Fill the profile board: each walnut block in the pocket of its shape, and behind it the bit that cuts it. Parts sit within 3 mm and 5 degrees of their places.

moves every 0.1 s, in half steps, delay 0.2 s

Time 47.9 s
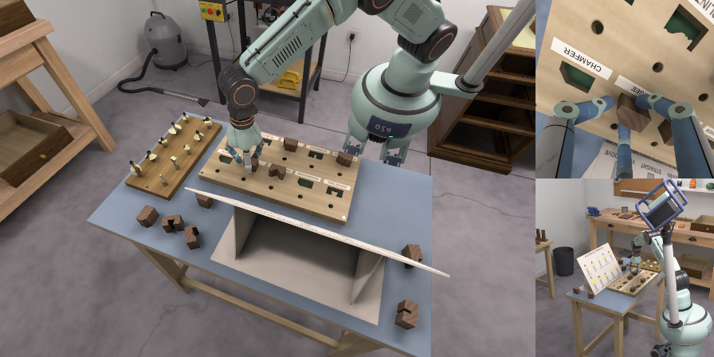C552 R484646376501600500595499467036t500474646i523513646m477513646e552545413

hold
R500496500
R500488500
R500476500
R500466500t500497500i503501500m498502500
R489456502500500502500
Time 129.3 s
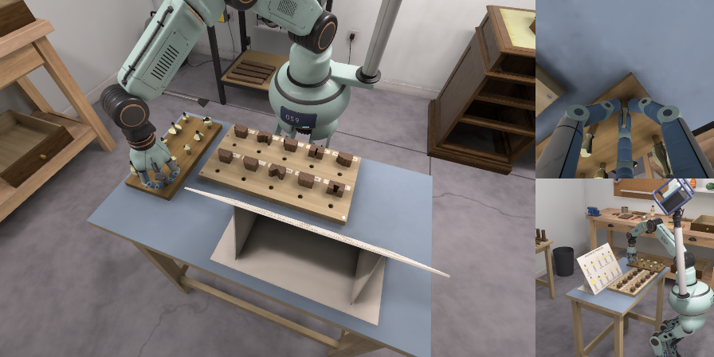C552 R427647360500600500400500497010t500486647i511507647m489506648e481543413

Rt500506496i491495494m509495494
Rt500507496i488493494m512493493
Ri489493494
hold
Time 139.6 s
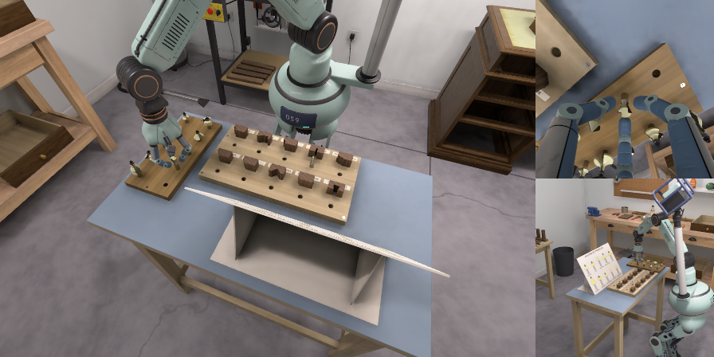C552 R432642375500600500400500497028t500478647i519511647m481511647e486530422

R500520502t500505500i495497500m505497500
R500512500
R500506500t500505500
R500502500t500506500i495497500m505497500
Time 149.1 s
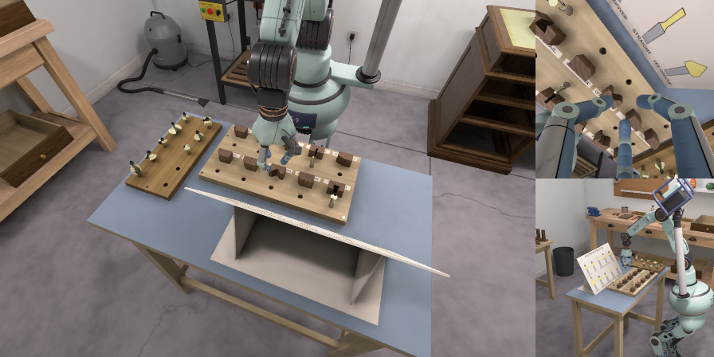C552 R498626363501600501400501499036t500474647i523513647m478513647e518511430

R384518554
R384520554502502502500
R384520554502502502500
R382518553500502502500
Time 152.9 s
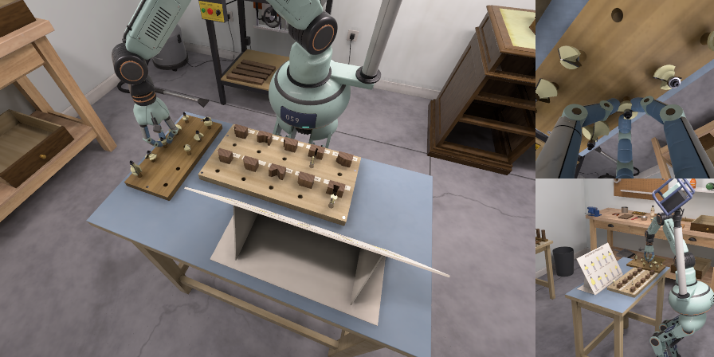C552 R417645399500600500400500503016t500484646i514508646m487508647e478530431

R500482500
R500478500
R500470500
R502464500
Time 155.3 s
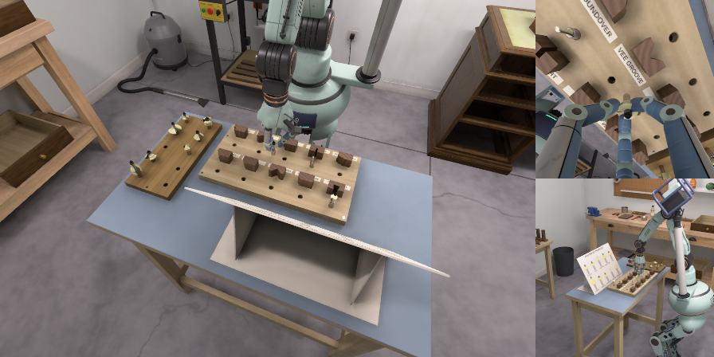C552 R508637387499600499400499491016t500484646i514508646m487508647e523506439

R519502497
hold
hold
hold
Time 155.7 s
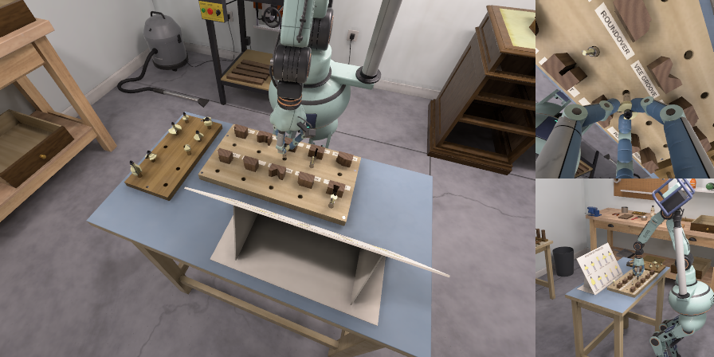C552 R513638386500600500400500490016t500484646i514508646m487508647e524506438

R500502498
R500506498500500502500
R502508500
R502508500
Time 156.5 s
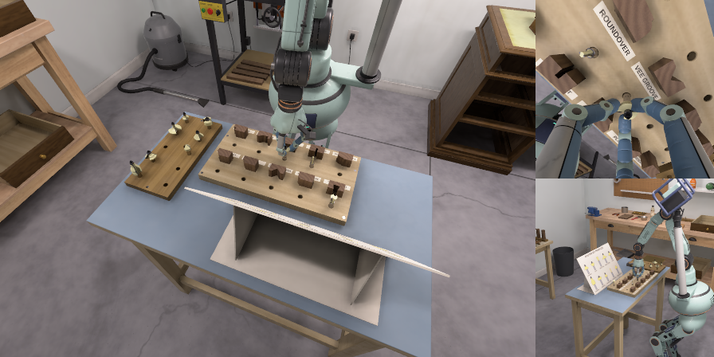C552 R513641386499600500400499490016t500484646i514508646m487508647e523507436

R500510500
R500512500
R500510500
R500510500
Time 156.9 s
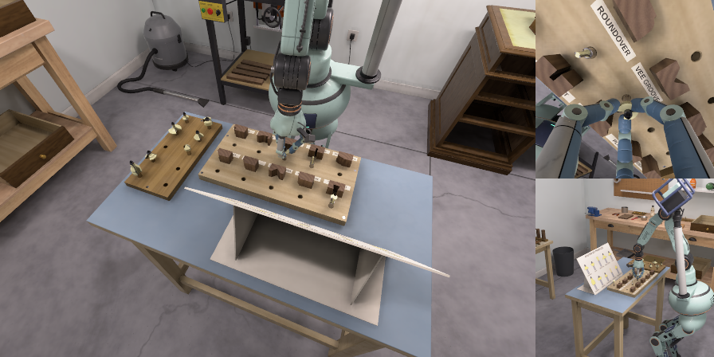C552 R513643386499600500400499490016t500484646i514508646m487508647e523508434

R500508500
R500506500
hold
hold
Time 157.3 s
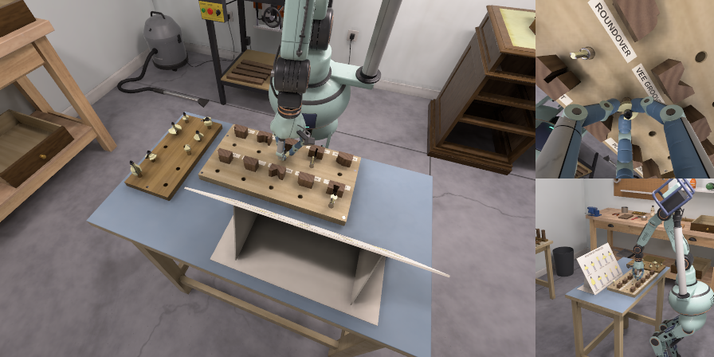C552 R513645386499600500400499490016t500484646i514508646m487508647e522509432

R500500500
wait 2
Rt500505498i493497497m508496496
Rt500500499i499500500m501500500
Rt500498500i502501500m498501500
Rt500496500i503502500m497502500
Rt500491500i507504499m492505499
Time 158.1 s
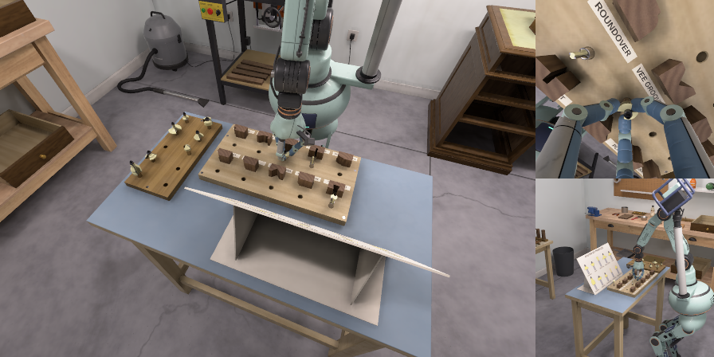C552 R513645386499600500400499490018t500483646i515509647m486509647e522509432

Rt500491500i508504499m492505499
Rt500495501i505503500m494503500
hold
hold
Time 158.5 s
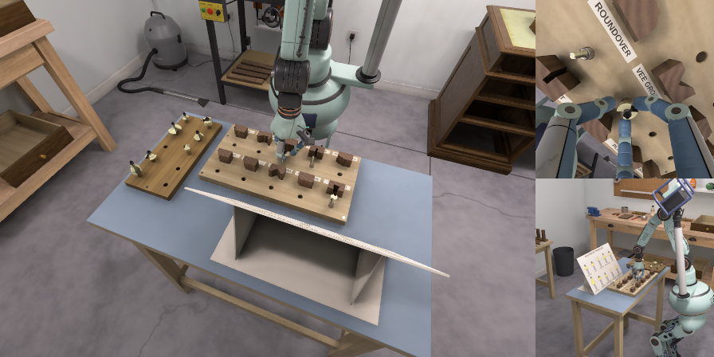C552 R513645386499600500400499490034t500475646i521512646m479513646e522509432

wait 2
R500494500t500499500
R500484500
R500470500
R498460500t500501500
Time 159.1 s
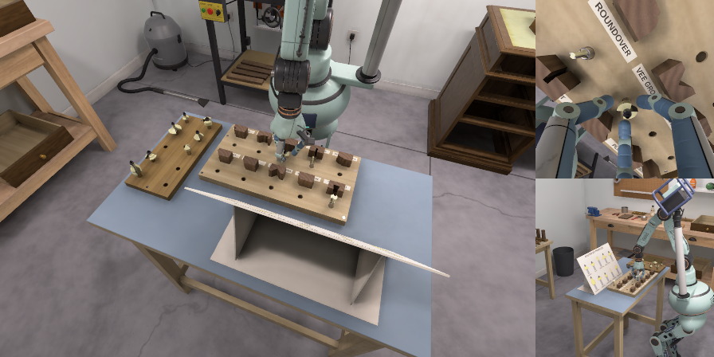C552 R513644386499600500400499490036t500474647i523513646m477513647e523508434

R484458501500498500500t500505498i496497498m505497498
R465464502500496500500t500502500i498499500m502499500
R445480503500496500500t500504498i496497498m505497498
R424494506500494500500t500499501i502501501m499501501
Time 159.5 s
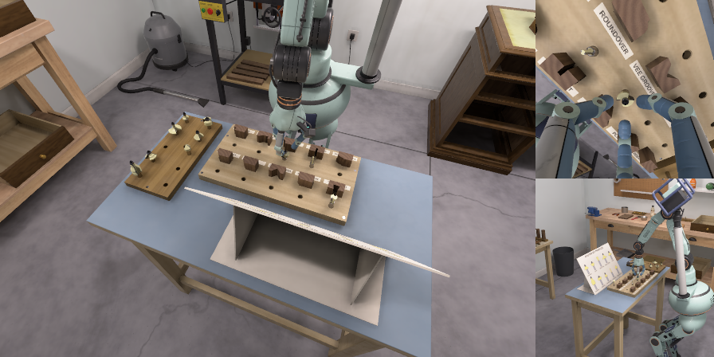C552 R511636386499600499401499489032t500476646i521512646m479512646e523505441

R402500506502492500500i501500501m499500501
R387500508502492500500
R381502509500490502500
R381502509500490502500
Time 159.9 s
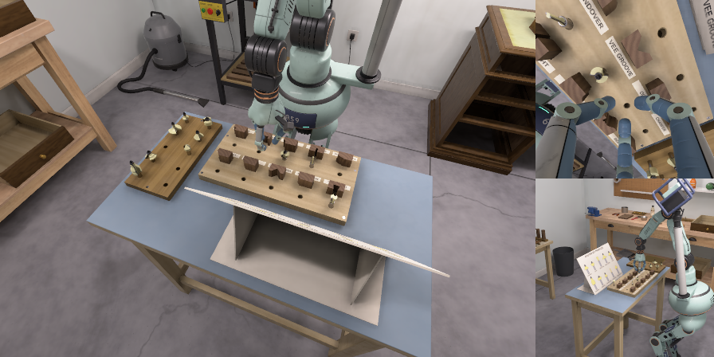C552 R493634387500600500401500484032t500476647i521512646m479512647e518507439

R381500509502490502500
R381500509502490502500
R381502509500490502500
R383502509500492500500
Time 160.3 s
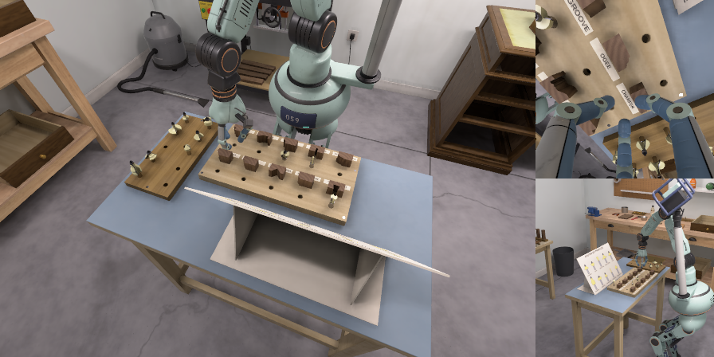C552 R467634389500600500403500477032t500476647i521512647m479512647e507511435

R399500508502492500500
R418502505502494502500
R443510503500496502500
R463518502500496502500
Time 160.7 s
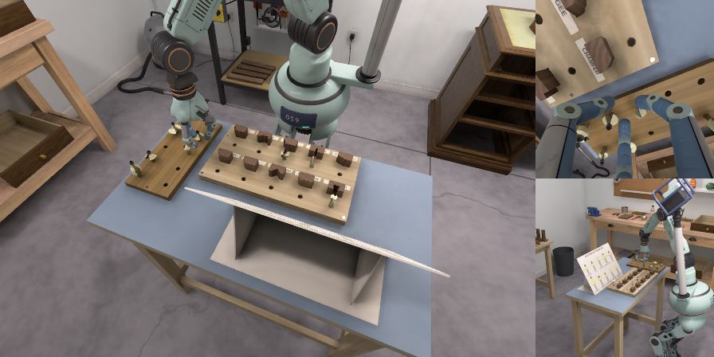C552 R444634390501600500404501471032t500476647i521512647m479512647e496518431

R481514503
hold
hold
hold
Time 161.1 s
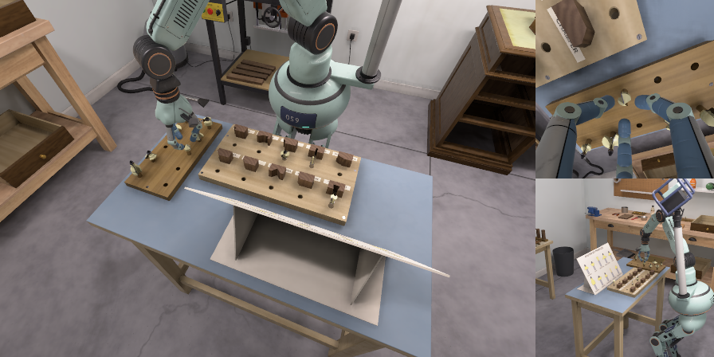C552 R437637390500600500405500469032t500476647i521512647m479512647e492520430

R500506498
R500514498
R500524498
R500526498
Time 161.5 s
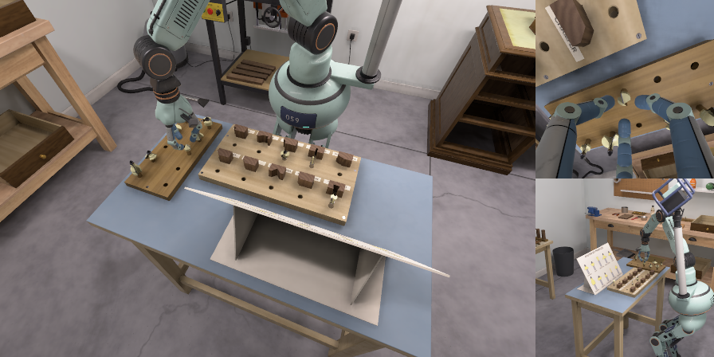C552 R437638390500600500405500469032t500476647i521512647m479512647e492521430

R500524500
R500518500t500506500i496498500m505497500
R500512500
R500506500t500506500i495498500m505497500
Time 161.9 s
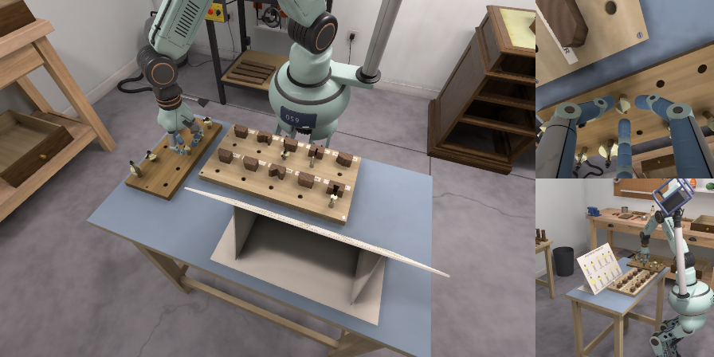C552 R437643390500600500405500469032t500476647i521512647m479512647e490523428

Rt500506500i495498500m505497500
Rt500506500i495497500m505497500
Rt500506500i496497500m505497500
Rt500500499i495497500m501500499
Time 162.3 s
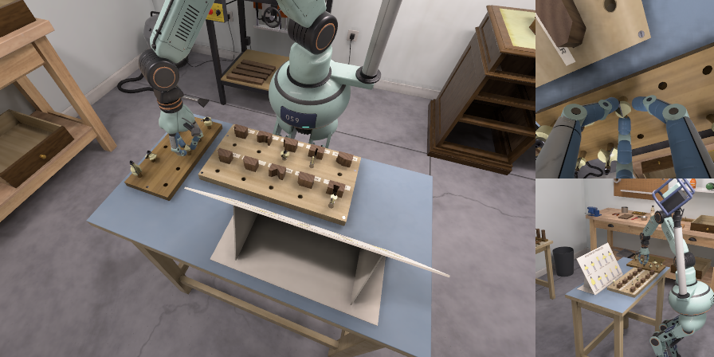C552 R437644390500600500405500469019t500484647i516509647m484509647e489523428

Rt500505497i495497497m507496496
Rt500509495i490494494m512493493
Rt500513494i487492491m516491491
R500500500
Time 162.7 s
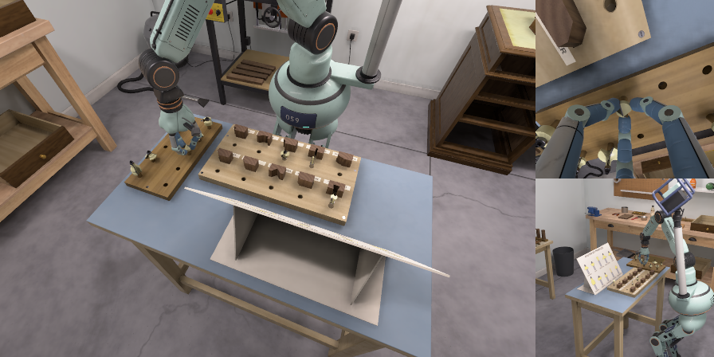C552 R437644390500600500405500469016t500485647i514508647m486508647e489523428

Rm514491492
hold
hold
R500494500
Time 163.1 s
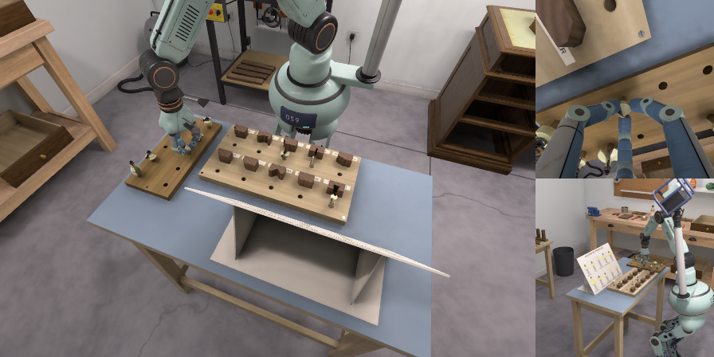C552 R437644390500600500405500469014t500486646i513508646m487508647e489523428

R500488500
R500482500
R500476500
R500472500
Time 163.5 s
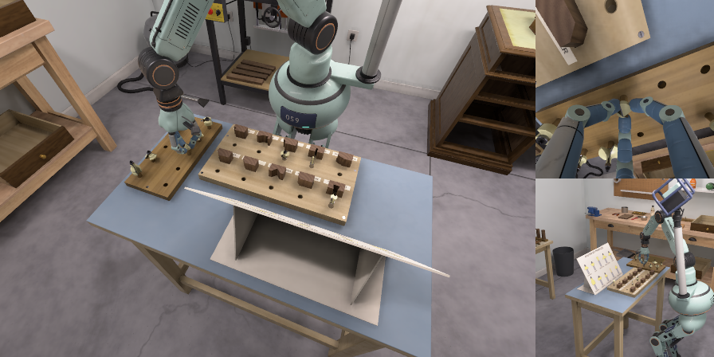C552 R437642390500600500405500469014t500486646i513508646m487508647e490522429

R502472498
R510480487
R522494475
R539500462
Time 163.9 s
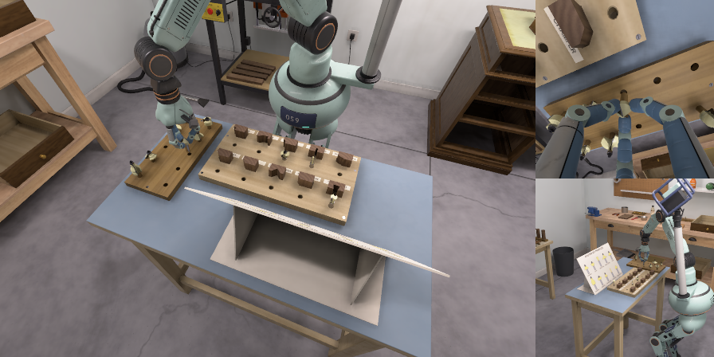C552 R438637389500600500405500469014t500486646i513508646m487508647e493520430

R554500452
R573500441
R586502435
R596502435m513490492
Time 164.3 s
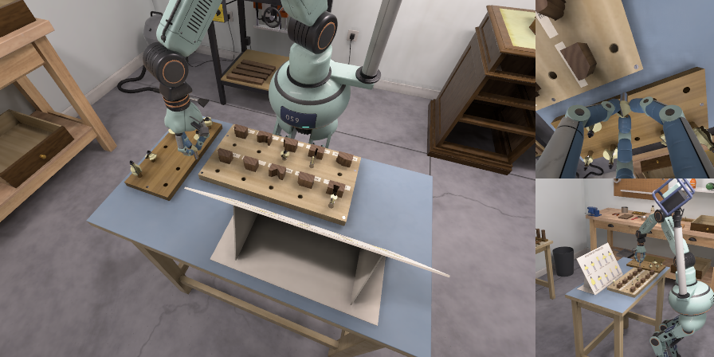C552 R449637379500600500405500469014t500486646i513508646m487508647e498519427

R599500441
R604500446
R605502452498500498500
R606500461
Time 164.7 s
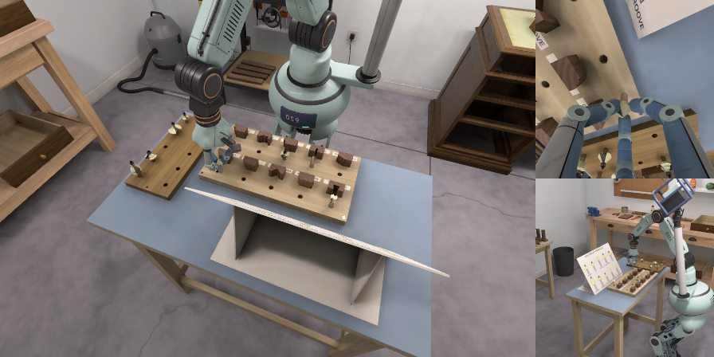C552 R471637366499600500405500469014t500486647i513508646m486507647e507518423

R603500468
R593500475498500498500
R576500482
R555500489
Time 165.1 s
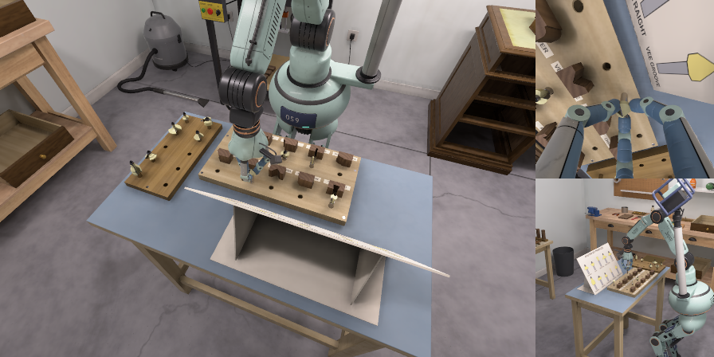C552 R494637359500600500405500469014t500486647i513508646m486507647e515517421

R535500494
R517500497
hold
hold
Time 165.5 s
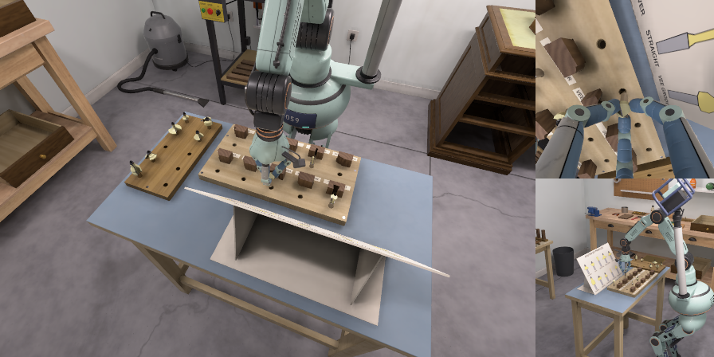C552 R502637358500600499405500469014t500486647i513508646m486507647e518516421

hold
R500502502498500500500
R499506504
R499508504
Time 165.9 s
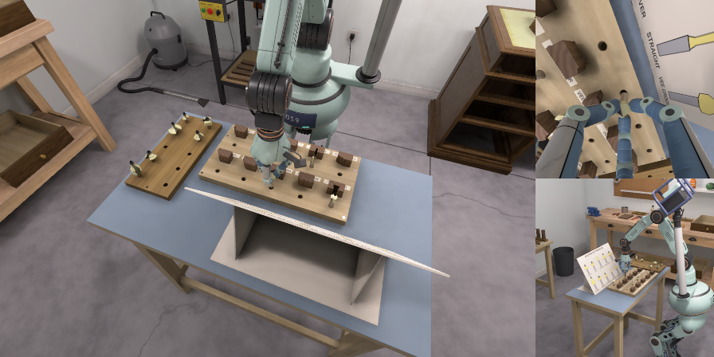C552 R502637358501600499405500469014t500486647i513508646m486507647e518516421

R500510502
R500510500
R500510500
R500510500
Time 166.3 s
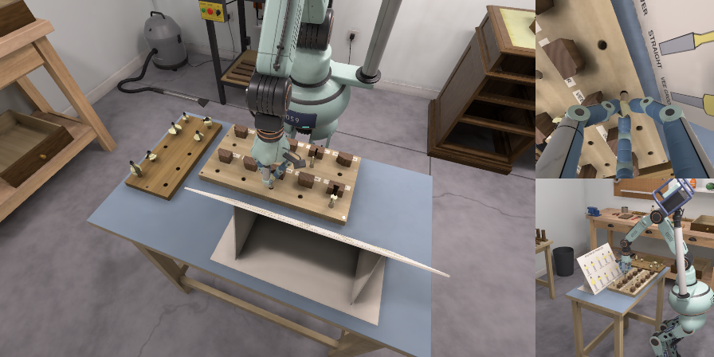C552 R502640358501600498405500469014t500486647i513508646m486507647e517517420

R500510500
R500510500
R500510500
R500510500
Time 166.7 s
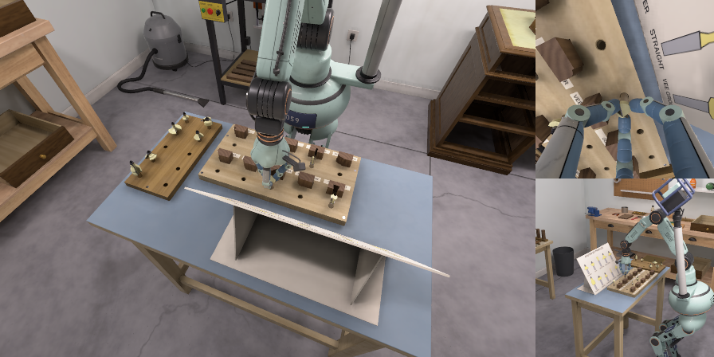C552 R502642358501600498405500469014t500486647i513508646m486507647e517518419

R500510500
R500508500
R500506500
Ri488493493m513489492
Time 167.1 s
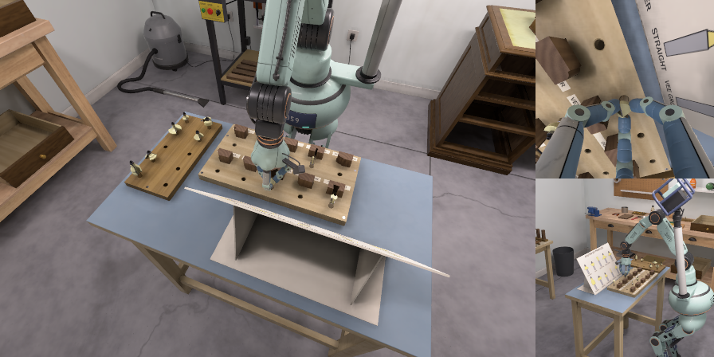C552 R502644358501600498405500469014t500486646i513508646m486507647e517519418

hold
hold
Rt500506497i494496497m507495496
Rt500501500i500499500m501500500
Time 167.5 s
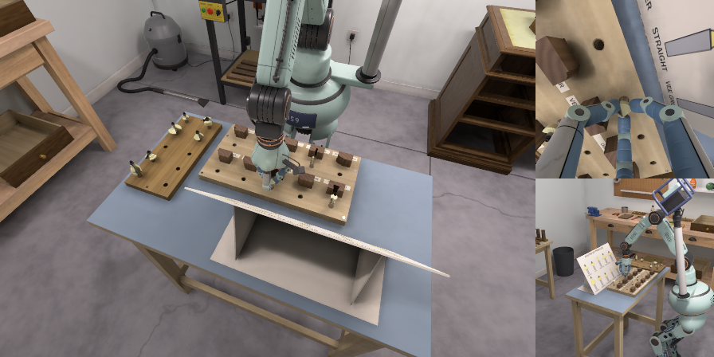C552 R502644358501600498405500469014t500486647i513508646m486507647e517519418

Rt500498500i502501500m498501500
R500502500t500496500i503502500m496502500
Rt500491500i507504500m493504500
Rt500490500i508504500m493504500
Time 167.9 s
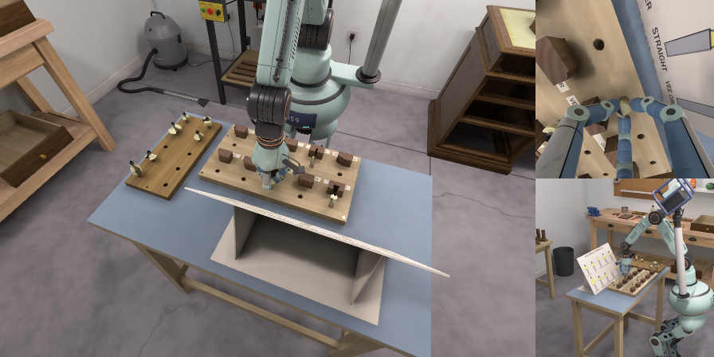C552 R502644358501600498405500469018t500484647i515509646m485509647e517519418

Rt500494500i505503500m496503500
Ri501501501
Rt500501500i500500501
Ri499499500
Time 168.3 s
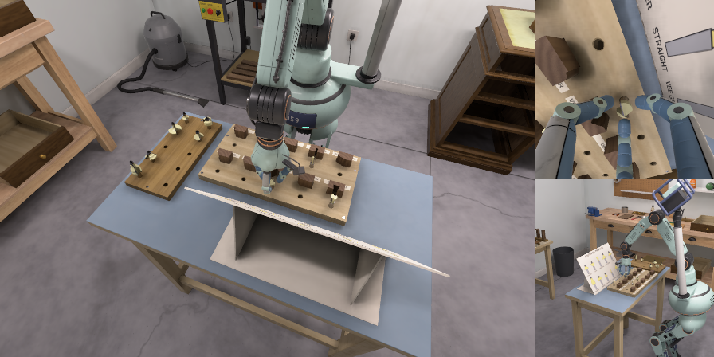C552 R502645358501600498405500469032t500476647i521512647m479512647e517519418

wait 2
R500492500
R500482500
R500470500
R498462502t500495500i505503500m496502500
R490462513
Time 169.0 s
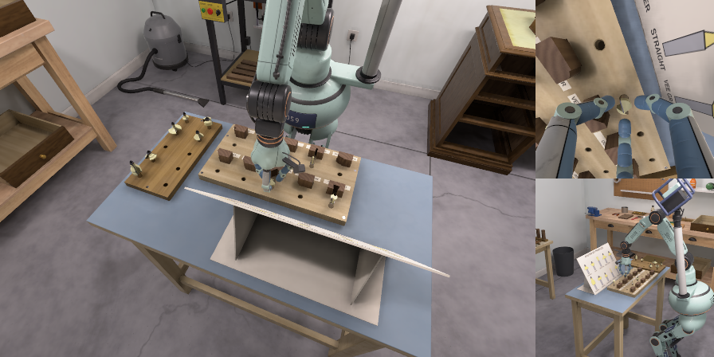C552 R502641358501600498405500469032t500476647i521512647m479512647e517517420

R480466525500502500500
R467480539
R455494553
R442498568502502500500
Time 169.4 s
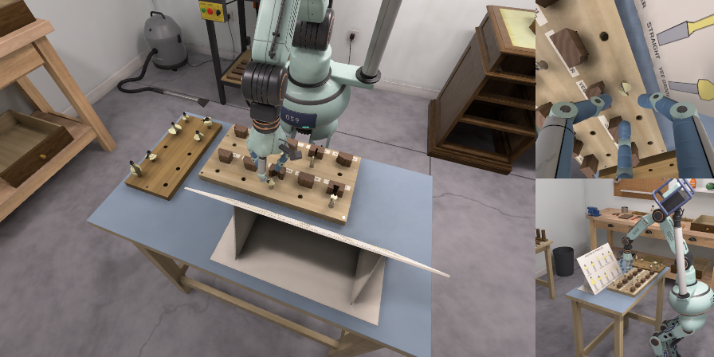C552 R498634363501600498405500470042t500471647i525514647m475514647e517513426

R432500580502504500500
R429500586
R429500586502502500500
R429500586
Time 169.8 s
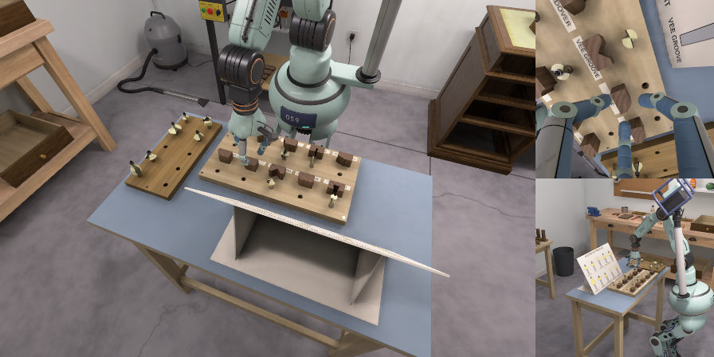C552 R484634379501600498404501472042t500471647i525515647m475514647e514510434

R429500586502504502500
R427498585
R429498584504502503500
R429500584504502503500
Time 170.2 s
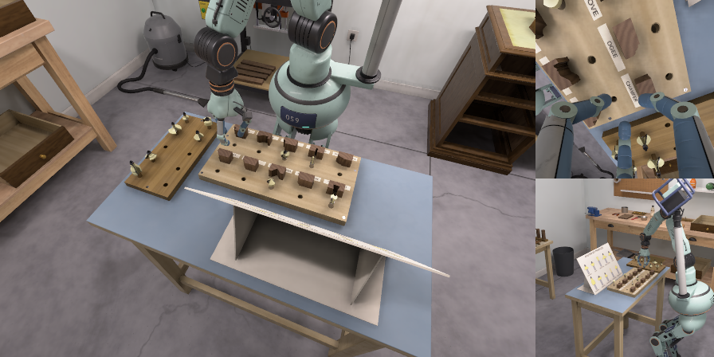C552 R468634397501600498404500474042t500471647i525515647m475514647e511508440

R430500582504504501500
R440500571
R452502559
R465510541502502502500
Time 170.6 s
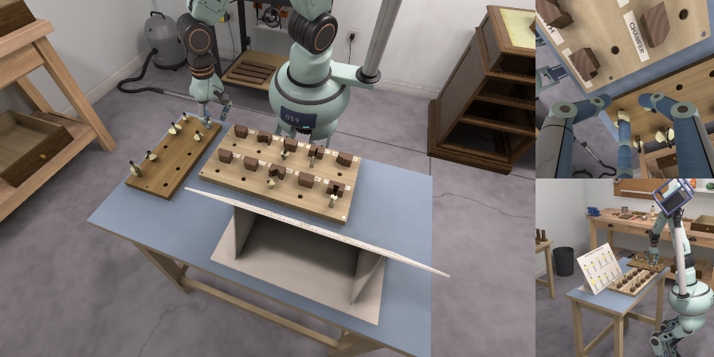C552 R453634414501600499403501476042t500471647i525515647m475514647e506508443

R478518525
R488514512
hold
hold
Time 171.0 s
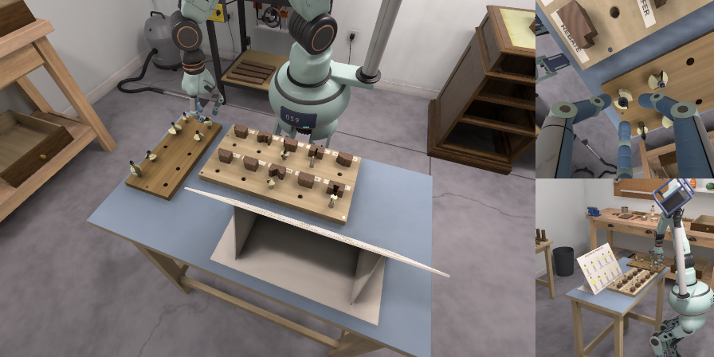C552 R448636421500600500403500476042t500471647i525515647m475514647e502510444

R500500500
hold
R500508500
R500516500
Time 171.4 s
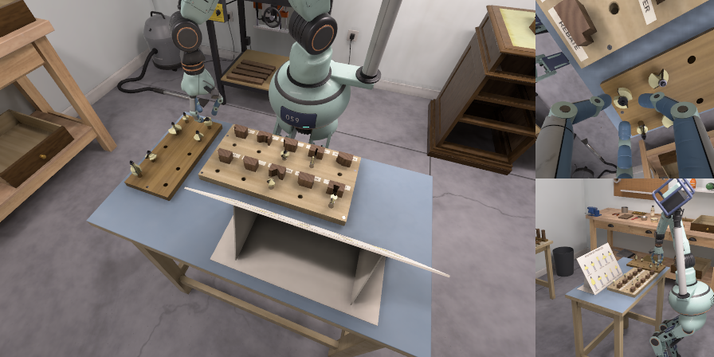C552 R448636421500600500403500476042t500471647i525515647m475514647e502510444

R500524500
R500528500
R500526498
R500520500t500506500i496498500m505497500
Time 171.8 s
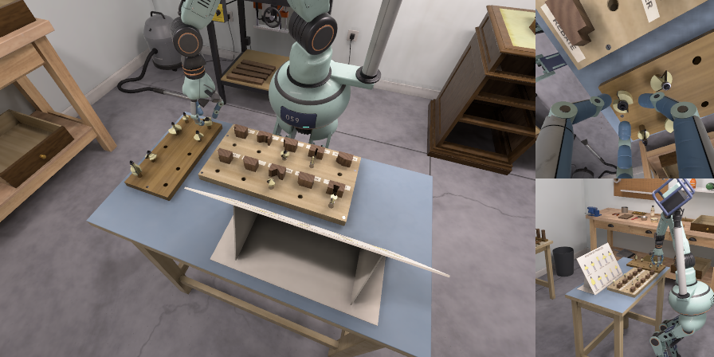C552 R447641421500600500403500476042t500471647i525515647m475514647e499511442

R500512500
R500508500t500506500i496498500m505497500
Rt500506500i496497500m505497500
Rt500506500i496497500m505497500
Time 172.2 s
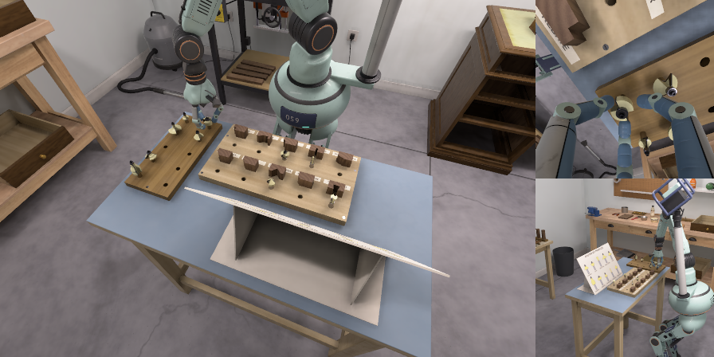C552 R447644420500600500403500476032t500477647i522513647m479512647e497513441

Rt500506500i496497500m505497500
Rt500506500i495498500m505497500
Rt500500499i495498500m501499499
Rt500504498i497498498m505497497
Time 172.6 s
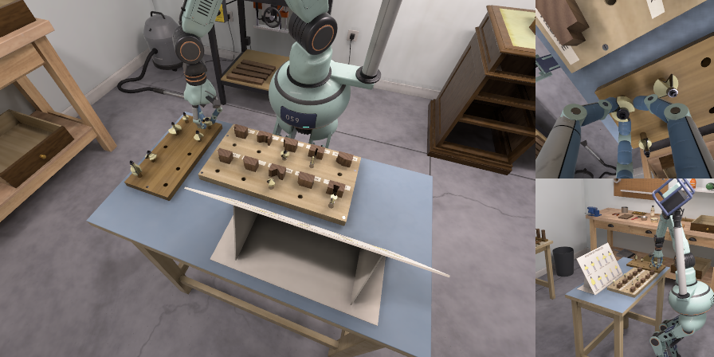C552 R447644420500600500403500476023t500482647i518510647m483510648e497513441

Rt500508496i492495495m511494494
Rt500513495i488493493m515491492
Rt500512494i487492493m515491492
Rm514490492
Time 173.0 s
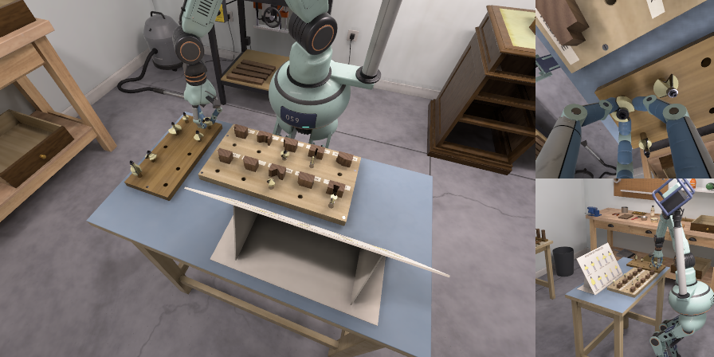C552 R447644421500600500403500476021t500483647i517510646m484510647e497513441

Rt500511495
hold
hold
R500494500
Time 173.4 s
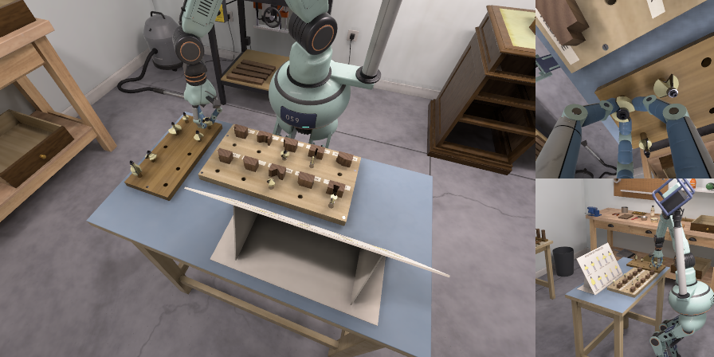C552 R447644421500600500403500476020t500484646i517509646m485510646e497513441

R500488500
R500484500
R500478500
R500472500
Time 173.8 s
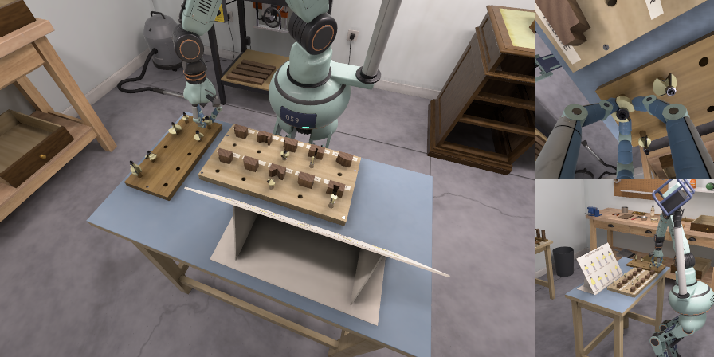C552 R448642421500600500403500476020t500483647i517509646m485510646e498512442

R502472498
R510484491
R519494481
R536500467
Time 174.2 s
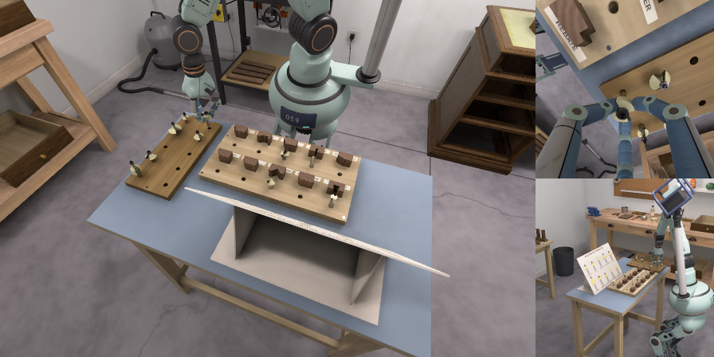C552 R448637420500600500403500476020t500483647i517509646m485510646e502510443

R548500457
R559500447m513490493
R567500440498500498500
R562500445
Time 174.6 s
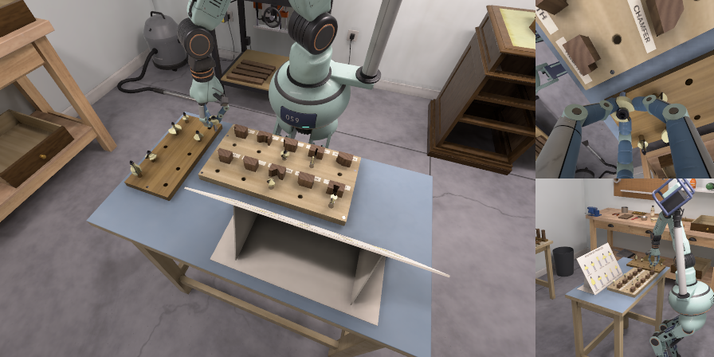C552 R458637411499600500403499476020t500483647i517509646m485510646e506509441

R552500456
R538500468
R524500480
R512500490
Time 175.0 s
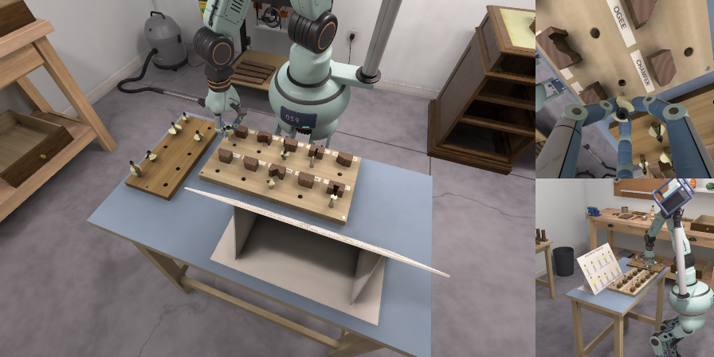C552 R470637402500600500403500476020t500483647i517509646m485509646e511508440

R503500496498500500500
hold
Ri487493494m512489493
R500500500
